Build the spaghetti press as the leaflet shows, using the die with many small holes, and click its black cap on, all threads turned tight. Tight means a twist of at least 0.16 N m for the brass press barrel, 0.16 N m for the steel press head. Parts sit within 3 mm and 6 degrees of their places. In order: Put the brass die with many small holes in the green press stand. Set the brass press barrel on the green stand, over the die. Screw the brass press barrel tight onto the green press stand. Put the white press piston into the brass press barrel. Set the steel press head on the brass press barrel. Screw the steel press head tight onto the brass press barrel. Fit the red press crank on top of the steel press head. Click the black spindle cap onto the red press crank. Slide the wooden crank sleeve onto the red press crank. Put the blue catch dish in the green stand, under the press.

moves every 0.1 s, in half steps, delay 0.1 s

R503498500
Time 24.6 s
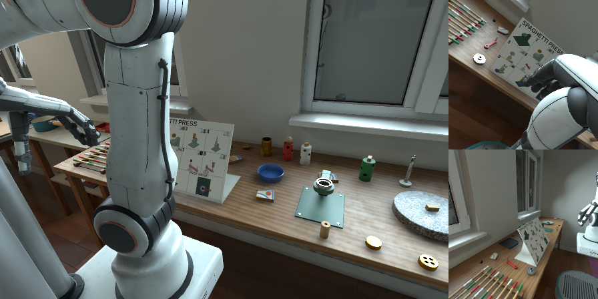C527 R386566390499600500544500590136t521485675i530648677m506649678r482650673l460647646e475491333

hold
Ri501500500m501500500r500485502l500497502
R502500499i503500500m502500500r501441491l502469509
Rm503500500r502416458l509424494
Ri503501500r503429424l511413454
Rr501467433l506445432
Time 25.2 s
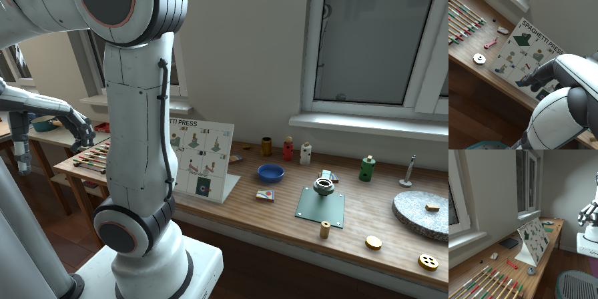C527 R386566390499600500544500590136t521485675i533648677m508649678r484573647l466589650e475490333

Rr501494465l502484452
Rr501500492l499503479
Ri500499500r501501498l501501494
R513504511t500506502i500494501m500494500l501501495
R527510525500504500500t500511502i500489501m500488500
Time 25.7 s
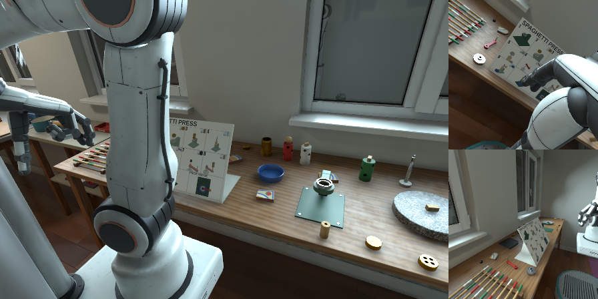C527 R386566391499600500544500590136t521484675i534645678m509649678r486557595l469555586e475490333

R544516545500508500500t500511501i500493499m500488500
R557522560500512500500t500511500i500496498m500488500
R569526569501516502500t500509499i500494498m500488500
R575526572503520500500t500511500i500489500m500488500
R580524571502522499500t500512500i500488500m500488500
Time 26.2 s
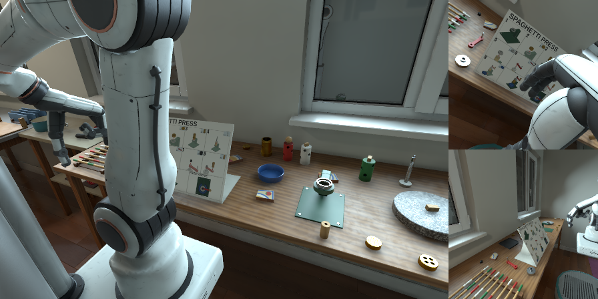C527 R400572405498600499553502585107t522502677i533631678m509629678r486557594l470555585e476491326

R581524570503524498500t500512500i500487500m500488500
R582524567503526498500t500511500i500488500m500488500
R585524565503526498500t500510500i500488500m500488500
R589522560503528498500t500510500i500488500m500489500
R594522556503530498500t500510500i500495500m500495500
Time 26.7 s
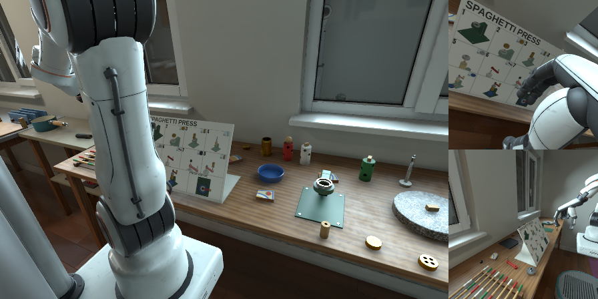C527 R422579424498600499571502570070t522519677i534611678m509610678r486557594l470555585e469491321

R595522551503530498500t500501500i500499500m501500500
R597522544502532496500t500503500i500497500m500497500r500500499l500500499
R601524536504532495500t500501500i500498500m500498500l501500500
R604524529504534495500t500503500
R606524518502534496500t500511499i500495500m500495499r500500497l501501497
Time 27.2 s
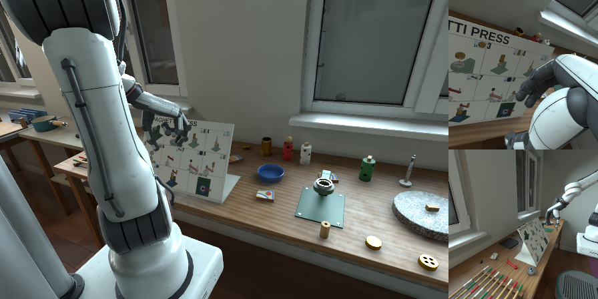C527 R449586437498600499589502546058t522526677i533605678m509605678r486557593l470555585e459489325

R607524510502534496500t500502500i500499500m500501500r500500501l500501500
R606524501502534496500i500501500m500501500r500500501l500500501
R606524494502536496500
R606524484500536497500
R604526478500536497500
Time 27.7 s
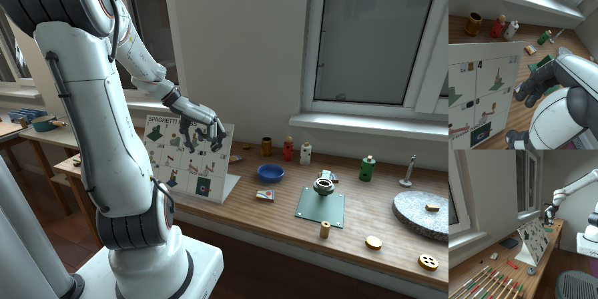C527 R478593438498600500599502515055t522529677i534605678m509605678r486557594l470556585e454488332

R603526469499536496500
R600526461499538496500
R597524453499536496500
R593524448499536496500
R591526445499536496500
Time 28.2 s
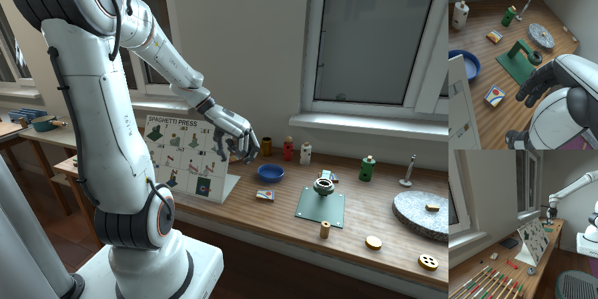C527 R505600428498600500598502481055t522528677i534605678m509605678r486557594l470556585e454488339

R591526445499536496500
R590526444498534497500
R588526440498534497500
R588528438499534496500
R586530439499534496500
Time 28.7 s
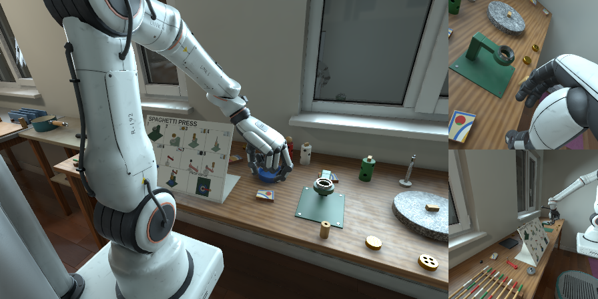C527 R530607413498600501587502450055t522528677i534605678m509605678r486557594l470556585e458488346

R585530440498532497500
R585530440498530497500
R585532440498530497500
R586532441498530497500
R587532443498526497500
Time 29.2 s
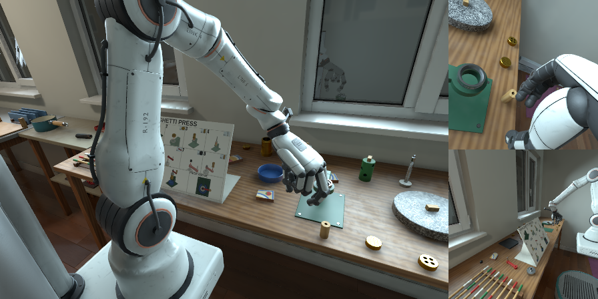C527 R554616396498600501568502427056t522528677i534605678m509605678r486557594l470556585e469491355

R587534443498524497500
R588534445498524497500
R589534449499524496500
R586532451499520496500
R579530456498516497500
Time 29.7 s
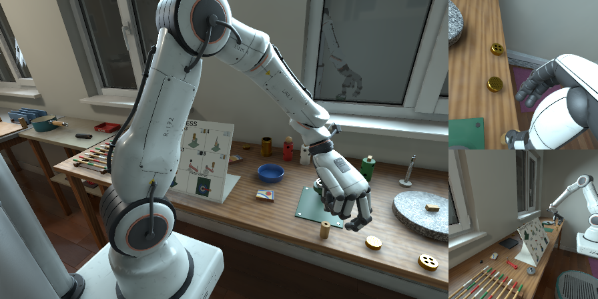C527 R578626381498600501550501413056t522528677i534605678m509605678r486557594l470556585e488498362

R566526465498514497500
R552520473499510498500
R535514480500506497500
R521508488499504496500
R509502496
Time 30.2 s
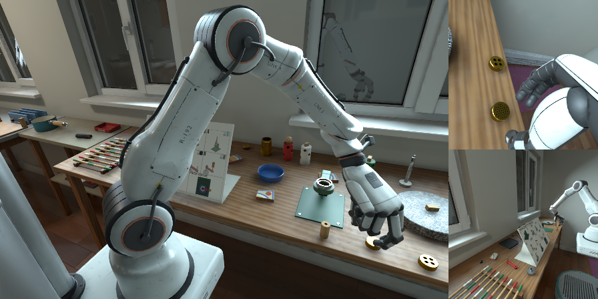C527 R593632373499600501541501409056t522528677i534605678m509605678r486557594l470556585e502506363

hold
hold
R497498500500500500500
hold
R503498500
R515504504
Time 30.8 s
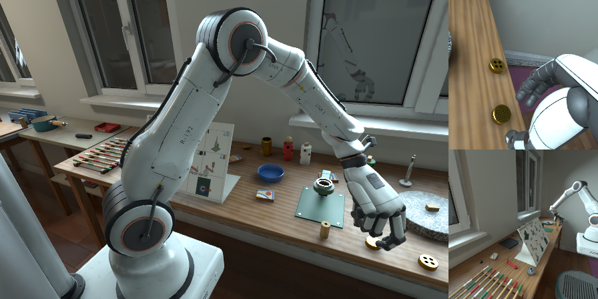C527 R594632373500600500540500409056t522528677i534605678m509605678r486557594l470556585e502507363

R523514505
R521528505
R512536504
R503532500
R500520500
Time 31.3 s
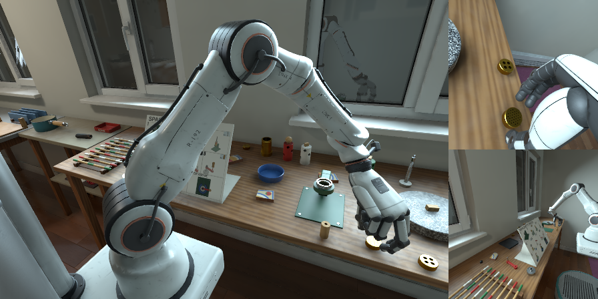C527 R599638374499600500540500409056t522528677i534605678m509605678r486557594l470556585e508512366

R497508500
hold
hold
hold
hold
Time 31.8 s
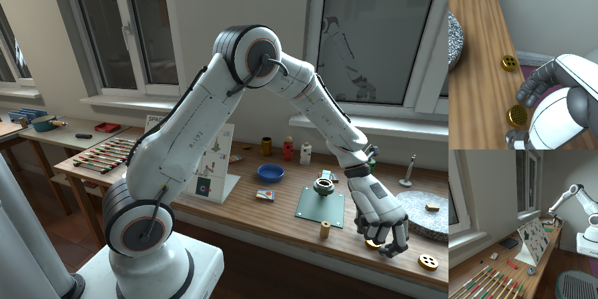C527 R599641374500600500541500409056t522528677i534605678m509605678r486557594l470556585e509513366

hold
R499496498
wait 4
R497502500
R497504500
R497506500
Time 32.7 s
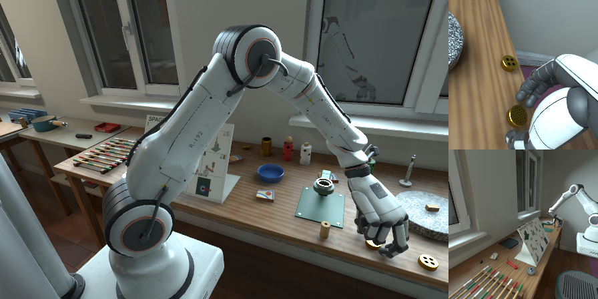C527 R599641374500600500540500409056t522528677i534605678m509605678r486557594l470556585e509513366

R499504498
R499506498
R499506498
R497498500
hold
hold
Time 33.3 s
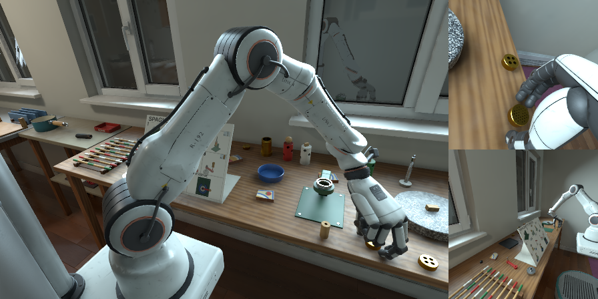C527 R599642374500600500540500409056t522528677i533605678m509605678r486557594l470556585e510513366

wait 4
R499496498i500499500
Rt500503500i500497500m500497500
Rt500509500i500492500m500492500
Rt500512500i500488500m500488500
Rt500502500i500497500m500497500
Rt500507498i500497499m500497499r500500498l500500498
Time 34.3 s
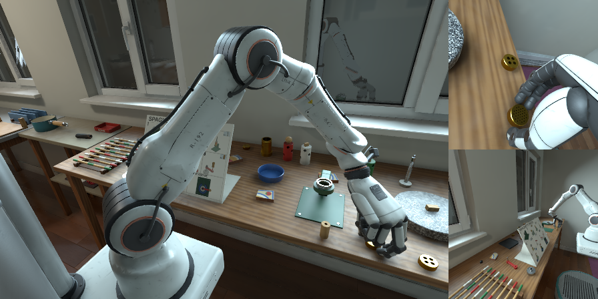C527 R599642374500600500540500409040t522536677i534598678m509597678r486557594l470556585e509513366

Rt501514497i499493499m500494498r500500496l501500496
Rt501520495i499490498m500490497r500500496
Rt501516496i499491498r500500496l501501496
Rt501516496i499491498m500492498r500500496l501501496
Rr500500496
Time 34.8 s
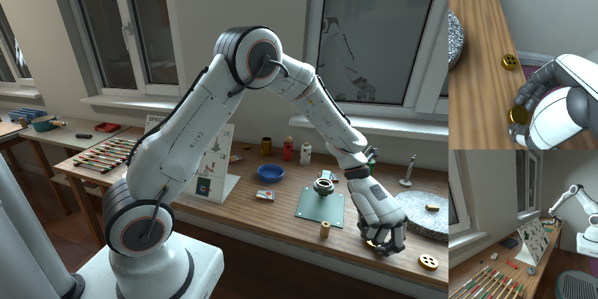C527 R599642374500600500540500409031t521541676i533594678m509594677r486557590l470556581e509513366

Rr500501496l500501497
R497498500r500501496l500501497
hold
R497494500r499501496l500501497
R497480500
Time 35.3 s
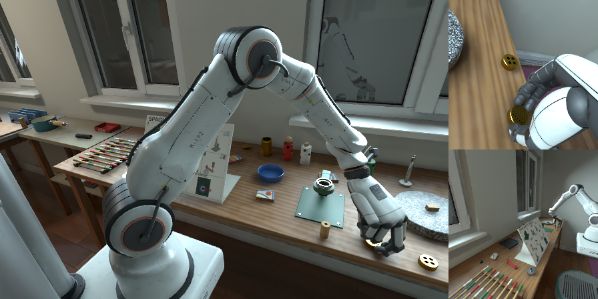C527 R599642374500600500541500409031t521541676i534594678m509593678r486558584l470558575e509513366

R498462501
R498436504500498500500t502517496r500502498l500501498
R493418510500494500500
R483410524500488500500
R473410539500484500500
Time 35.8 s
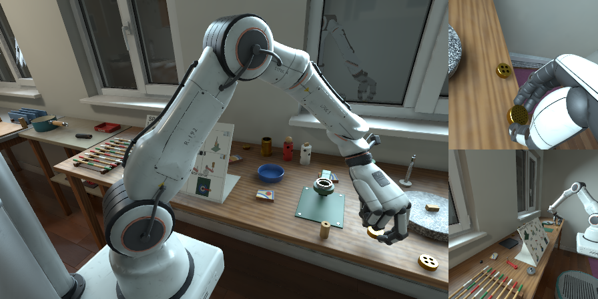C527 R598630375500600500542500409031t522541676i534594678m509594678r486560580l469559572e504508364

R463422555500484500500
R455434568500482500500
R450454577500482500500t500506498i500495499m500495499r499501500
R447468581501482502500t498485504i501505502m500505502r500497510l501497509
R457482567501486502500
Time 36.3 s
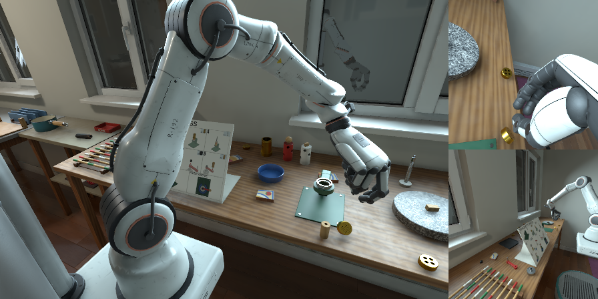C527 R588610391501600500556499417007t523557672i532585676m509586675r486560579l469559572e490499363

R480494531
Rr500500503
R500500497m500500501r500500503l500500502
Rr500500503l500500502
R499498498500500500500t500499500i500502500m500501500r500500503l500500502
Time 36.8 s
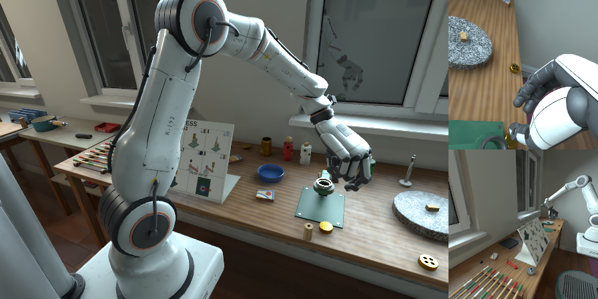C527 R583608400500600500561500421028t521542676i533591678m509591678r486557590l469556581e486498365

R493494493500498500500t500493500i500507500m500507500r500500502l501500502
R482490486500496500500t500488500i500512500m500512500
R469508473500490500500t500488500i500512500m500512500l501499501
R457540464500482500500
R455562464500478500500
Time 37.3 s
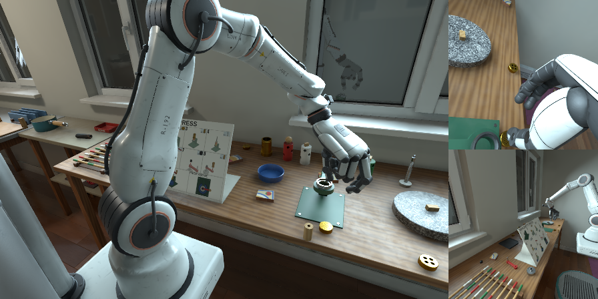C527 R579608397500600500565500424050t521531676i533602678m509602678r486557594l470556584e483496362

R459568466500476500500
R469566473500478500500
R478558483500482500500
R487544492500488500500
R495528496
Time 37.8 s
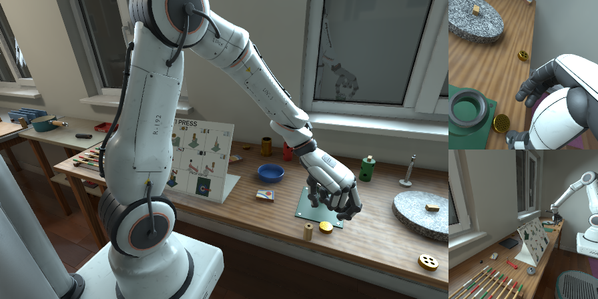C527 R570626390500600500579500439056t521528676i533605678m509605678r486557594l470555584e480494359

R499514498
R499504498500500500500
hold
hold
R505514504
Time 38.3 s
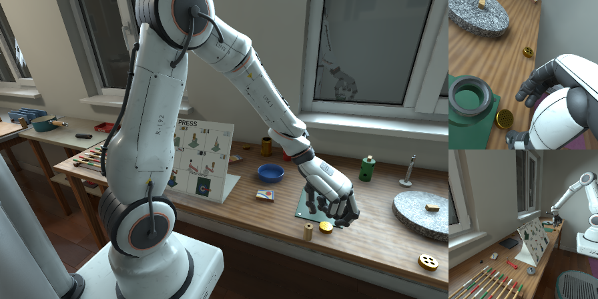C527 R569630389500600500581500441056t521528676i533605678m509605678r486557594l470555584e481495360

R509530509
R506542505
R502544503502498499500
R500536500
R499524498
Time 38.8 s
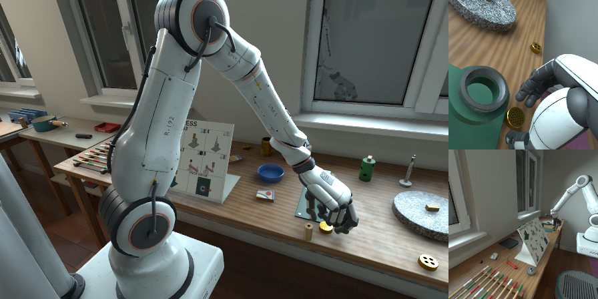C527 R571640391500600500581500441056t521528676i533605678m509605678r486557594l470555584e487498364

R499510498
hold
hold
Rt500503500i500497500m500497500
Rt500509500i500491500m500492500
Rt500512500i500488500m500488500
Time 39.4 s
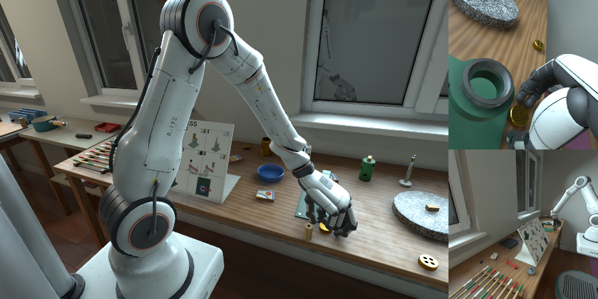C527 R571642391500600500581500441053t521529676i533603678m509603678r486557594l470555584e488499365

Rt500511500i500489500m500489500
Rt500503499i500498499m500498499r500500499
Rt501507498i499498499m500498498r500501496l500501497
Rt502515496i499495498m500495497r500500496l501500496
Ri499493498r500500496l501501496
